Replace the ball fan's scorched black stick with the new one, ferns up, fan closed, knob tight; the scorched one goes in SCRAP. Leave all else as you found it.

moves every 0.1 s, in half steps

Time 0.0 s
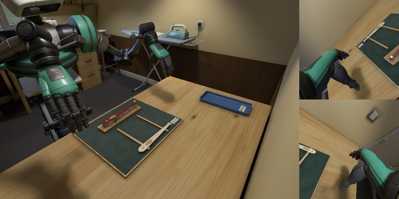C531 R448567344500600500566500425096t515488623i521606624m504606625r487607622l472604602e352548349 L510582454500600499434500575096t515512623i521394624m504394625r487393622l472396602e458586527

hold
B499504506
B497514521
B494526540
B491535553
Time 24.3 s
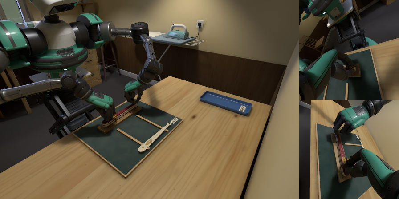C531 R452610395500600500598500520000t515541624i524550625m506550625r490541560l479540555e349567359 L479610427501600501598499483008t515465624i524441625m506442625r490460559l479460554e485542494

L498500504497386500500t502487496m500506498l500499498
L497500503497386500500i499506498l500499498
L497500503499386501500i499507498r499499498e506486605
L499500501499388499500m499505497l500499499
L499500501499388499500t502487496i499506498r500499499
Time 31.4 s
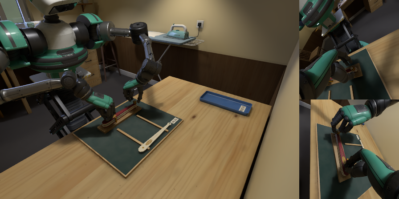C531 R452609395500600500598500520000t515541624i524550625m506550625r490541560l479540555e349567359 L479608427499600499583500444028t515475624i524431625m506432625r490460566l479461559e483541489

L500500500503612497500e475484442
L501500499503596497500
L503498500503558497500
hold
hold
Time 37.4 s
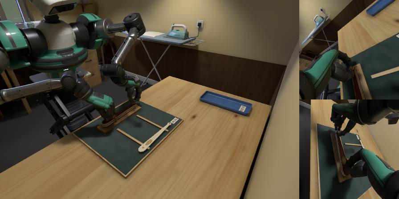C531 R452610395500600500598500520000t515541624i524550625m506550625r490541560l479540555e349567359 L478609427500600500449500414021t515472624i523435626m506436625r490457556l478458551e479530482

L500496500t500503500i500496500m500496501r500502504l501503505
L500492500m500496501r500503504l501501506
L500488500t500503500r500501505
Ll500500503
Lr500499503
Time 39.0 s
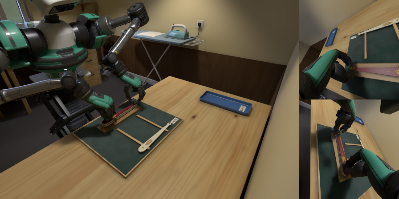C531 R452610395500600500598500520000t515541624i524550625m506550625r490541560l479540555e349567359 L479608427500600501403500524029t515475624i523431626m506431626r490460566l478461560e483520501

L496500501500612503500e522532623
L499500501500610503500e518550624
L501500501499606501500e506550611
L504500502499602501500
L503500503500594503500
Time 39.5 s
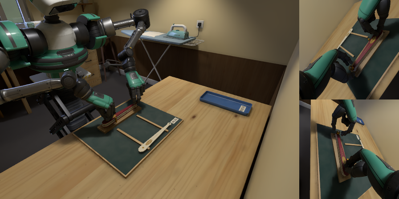C531 R452610395500600500598500520000t515541624i524550625m506550625r490541560l479540555e349567359 L478608428500600501453499588029t515475624i523431626m506431626r490460566l478461560e486528527

L503498500500582503500
L503498500500570503500
L504500499500566503500
L503500500500568503500
L503500500499572501500
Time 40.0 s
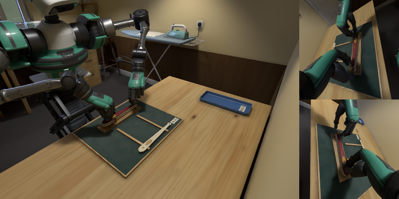C531 R452610395500600500598500520000t515541624i524550625m506550625r490541560l479540555e349567359 L479607428500600501520499598029t515475624i523431626m506431626r490460566l478461560e486529530

L500498500499576501500
L501498499500588500500
L501498499501602501500
L501500499500610503500e508528420
L500500497500614503500
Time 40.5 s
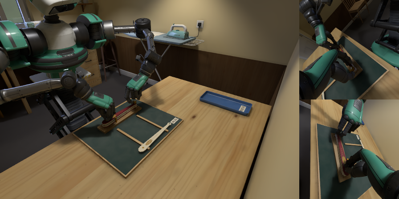C531 R452610395500600500598500520000t515541624i524550625m506550625r490541560l479540555e349567359 L480607427500600500585500553029t515475624i523431626m506431626r490460566l478461560e488539519

L500498497499614501500
L499500499500614500500e490510393
L501500499501612499500
L501500499501612499500e477496397
L501500499501612499500
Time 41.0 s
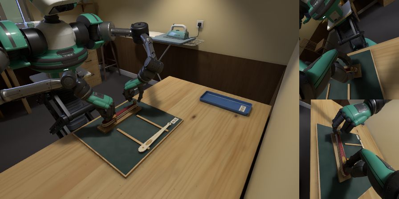C531 R452610395500600500598500520000t515541624i524550625m506550625r490541560l479540555e349567359 L479608427499600499592501460029t515475624i523431626m506431626r490460566l478461560e485542495

L501498499501614499500
L500500500503614497500e473488438
L500500500503608497500
L501500499503574497500
L503498500501534499500
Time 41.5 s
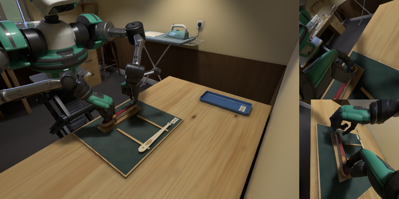C531 R452610395500600500598500520000t515541624i524550625m506550625r490541560l479540555e349567359 L479608427499600500534500406029t515475624i523431626m506431626r490460566l478461560e480540481

hold
L501500501
hold
L500502500t500499500i500502500m500501500
L500508500t500494499i500504499m500503499r500500499l500500499
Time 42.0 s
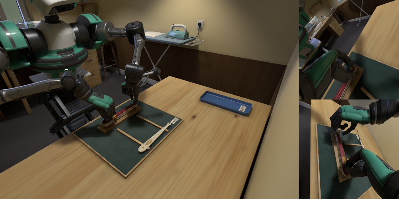C531 R452610395500600500598500520000t515541624i524550625m506550625r490541560l479540555e349567359 L479608427500600500533500406028t515475624i523432626m506432626r490460566l478461560e480540481

L499510501t500496500i500505500m500505500r499500500l501500500
Lt500492500i500505500m500505500
L500502500t500498500i500504500m500505500r500500501
Lt500497500i500505500m500505500
Lt500497500m500504500
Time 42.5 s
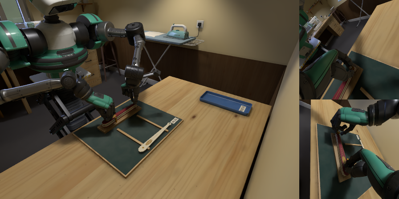C531 R452610395500600500598500520000t515541624i524550625m506550625r490541560l479540555e349567359 L479610427500600500533500406013t515468624i524439626m506439625r490460566l479461560e480541481

Lm500503500
Lt500501500m500501499
Lt500497499i500504499m500503499r500500499l500500499
Lt501492497i499506498m500504498r500500497l500500497
Lt501490497m499505498
L500498500499480499500t501489497i499506498m499505498r500500497l501500497e501496504
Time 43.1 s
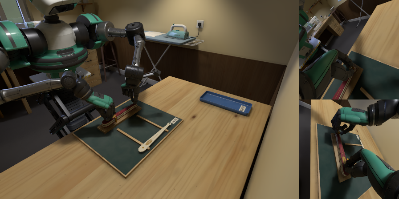C531 R452610395500600500598500520000t515541624i524550625m506550625r490541560l479540555e349567359 L479610427500600500533500406010t515466624i524441625m506441625r490460564l479461557e480540481

L500498500499440499500t501490497r500500497l501499497
L501498501499406499500r500500497e517508533
L500502503500390500500r500500497l500500498
L500500503499388499500r500500497l500500498e528506569
L500498503497388500500
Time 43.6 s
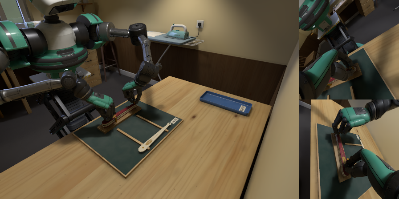C531 R452610395500600500598500520000t515541624i524550625m506550625r490541560l479540555e349567359 L479610427500600501588500452009t515466624i524442625m506442625r490460559l479460554e484542490

L500498503497388500500e526498595
L498500504497386500500r500499498l500499498
L499498501499386499500e514488606
L499498501499386499500
L499500501499388499500r499498499l500499499e499478600
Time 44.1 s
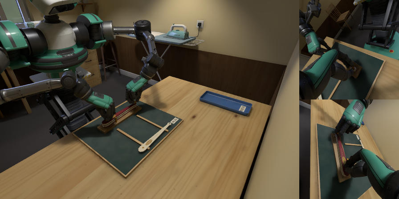C531 R452610395500600500598500520000t515541624i524550625m506550625r490541560l479540555e349567359 L480609427501600501589499545009t515466624i524442625m506442625r491459557l479459551e488541514

L498500504497388500500
L497498503497394500500e489462574
L497498503497408500500e488448546
L499498501499422499500
L499500501500430497500
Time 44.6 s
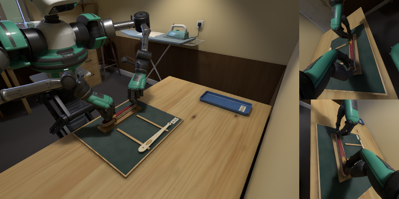C531 R452610395500600500598500520000t515541624i524550625m506550625r490541560l479540555e349567359 L480609428500600500526500597009t515466624i524442625m506442625r490458556l478458551e486531529

L499500501501432499500e495476510
Re500502500 L497500503500434500500e499508511
L499500501499434499500e503540516
L499498499499422499500e507556502
L500500500500404497500e511556479
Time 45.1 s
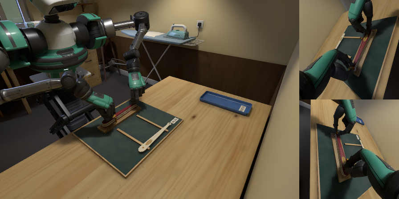C531 R452609395500600500598500520000t515541624i524550625m506550625r490541560l479540555e349567359 L479609428500600500476500597009t514466624i524442625m506442625r490458556l478458551e486533531

L501498499500390497500
L500498497499386496500t503491498i498507498r500499500e513516416
L500498497499386496500
L499500499500386497500e501504388
L500498500501386499500t501491497m501502499e493502388
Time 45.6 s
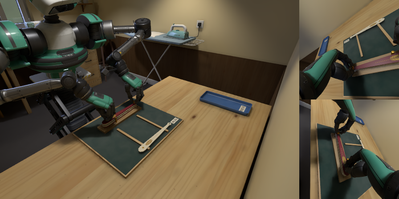C531 R452610395500600500598500520000t515541624i524550625m506550625r490541560l479540555e349567359 L479609427500600499405500530009t516466624i524442626m506443625r490457556l478458551e488539512

L500498500501386499500t500492498i499506498
L497500500501386499500t500493498m500501500e480498400
L497502500501386499500e471466402
L500498500501386499500t501494498i499505498e464442409
L500498500503388500500l500500501e460446420
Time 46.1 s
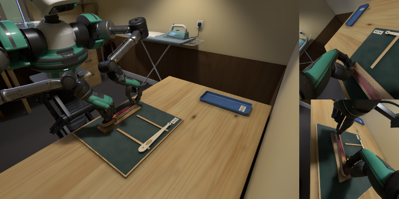C531 R452610395500600500598500520000t515541624i524550625m506550625r490541560l479540555e349567359 L479609427500600499421500438009t515466624i524442625m506442625r490457556l478458551e483534488

L499498499503418500500
L499498499500458500500t501492498e487490477
Lt501490497i498506498m500503499
hold
hold
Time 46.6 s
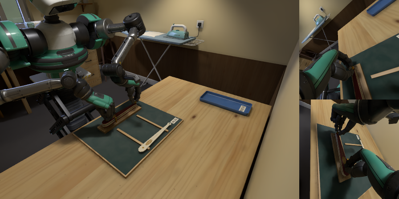C531 R452610395500600500598500520000t515541624i524550625m506550625r490541560l479540555e349567359 L478609427500600500450500414009t515466624i523441625m506442625r490457556l478458551e479530482

L500496500t501492498i499506498
L500494500t501494498i499505498m500502499e496486498
L501490501m501501499e492476494
L499488501t501495499e493480495
L500486500t501496499i500504499m500501500r500501501l501501501e497488500
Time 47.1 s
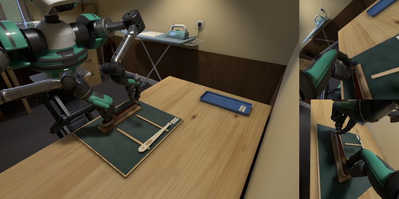C531 R452610395500600500598500520000t515541624i524550625m506550625r490541560l479540555e349567359 L478608427500600500449500414010t515466624i523441625m507442625r490457556l478458551e478527481

L500484500m500501500r500501502e497488500
Li500503499l501501502e499492501
Lr500500502
Lt501496499
Ll500500501
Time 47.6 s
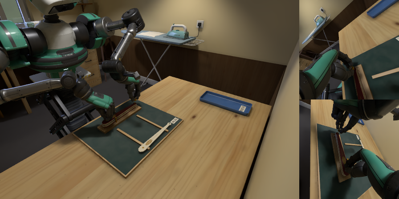C531 R452610395500600500598500520000t515541624i524550625m506550625r490541560l479540555e349567359 L478606427500600500449500414010t515467624i524441625m507442625r490458559l479460553e478526481

Lr500501501
R501492501t500502499i499500500m500500499r500500501 L504496504t500497499
R503480503500502500500t500496500i500506501m500506500r500500502l500500502 L511490512l501500501
R505476509500510500500i500506500l500500503 L527488530
R509484513500524500500t500490500i501510500m500512500r500500502 L547492552i499502500
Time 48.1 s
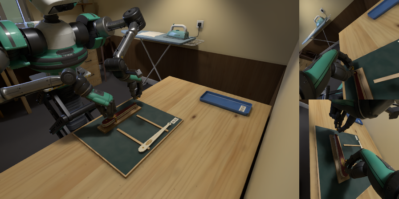C531 R452607396500600500599500516002t515538624i524555625m506555625r490541562l478540557e350566359 L482604431500600500449500414011t515467624i524442625m507442625r490459560l479460555e479525484

R513496518500534500500t500496500i500505500m500505500r500500502l500500502 L564498568501500501500r500500501
R515500519499538501500t500493500i500508500m500508500r500500502 L573498574
R516502521499538501500t500497500i500504500m500503500r500500502 L574500576e519490575
R517500519499540499500t500493500i500507500m500507500l501499501 L574500576e516490577
R516502521499540499500t500496500i500504500m500503500r500499501 L574498576e510494577
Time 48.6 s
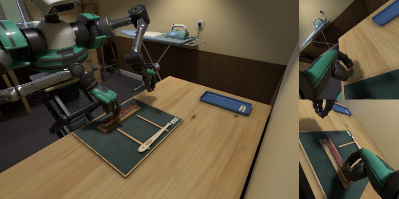C531 R456607401500600500599500483022t515529624i524565625m507566625r490541565l479539559e358570361 L500604449500600500449500414011t515467624i524441626m507442625r490459561l479460555e485523503

R516502521500538500500t500495500i500505500m500504500r500499501 L571498576e508498574
R517500522500538500500t500496500i500504500m500503500 L565498566
R517500519500538500500 L550500552
R515502519500540500500t500497500i500502500m500503500 L532500533
R513502518500540500500 L515500516
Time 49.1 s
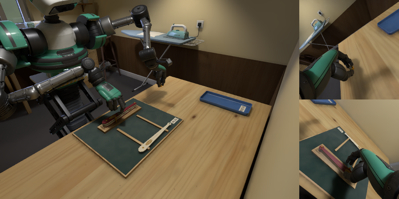C531 R460607405500600500589500454031t515524624i524570625m507569625r490540566l479539560e369574366 L513604462500600500449500414011t515467624i524441626m507442625r490459561l479460555e486523517

R513504518499534501500i500501500
R511508515499524501500e535500517
R507510510500514500500e519496509 L499498499
hold
R500502500
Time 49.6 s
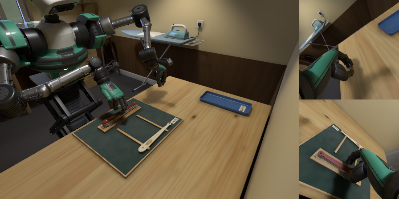C531 R462609408500600500579500438033t515523624i524571625m507571625r490540566l479539560e377574370 L513604462500600500449500414011t515467624i524441626m507442625r490459561l479460555e486523517

hold
hold
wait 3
R501508501i500499500m500499500
R501518501t500502500i500498500m500498500e503496497
R500522503500502500500t501503500r500500499l500500499e503496497
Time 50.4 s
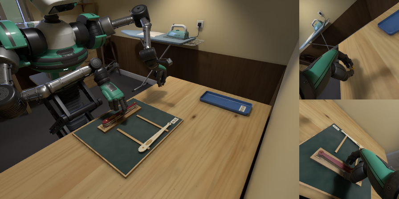C531 R463610409500600500579500438032t515523624i524570625m507570625r490540566l479539560e377574370 L513604462500600500449500414011t515467624i524441626m507442625r490459561l479460555e486523517

R500516500t500501500r500501500l500501500e500498500
Rt500502500i500498500m500499500
Rt500499500i499500500r500500501
Ri500501500
R500500500t500501500i500497500m500498500
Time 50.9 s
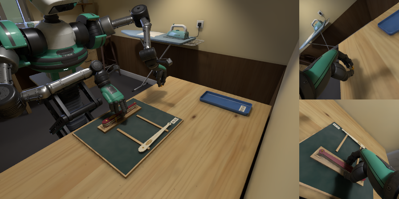C531 R463613409500600500578500438029t515525624i524569625m507568625r490540566l479540560e377574370 L513604462500600500449500414011t515467624i524441626m507442625r490459561l479460555e486523517

Rt500503500i500495500m500495500l500499500
Ri500495500
Rt500503500i500494500m500495500
Rt500503500i500495500m500495500
Ri500494500m500495500
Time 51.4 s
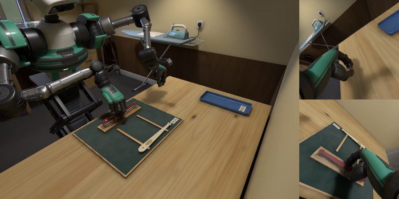C531 R463613409500600500578500438018t515528624i524561626m507561625r490540566l478539560e377574370 L513604462500600500449500414011t515467624i524441626m507442625r490459561l479460555e486523517

Rt500499501i500499500m499500500
Rt500503499i500498499m500500499r500500498l500501499
Rr500500497l501501498
R500498500t500506499i500497499m500497499l501500497
R500496500r500500497l500500498
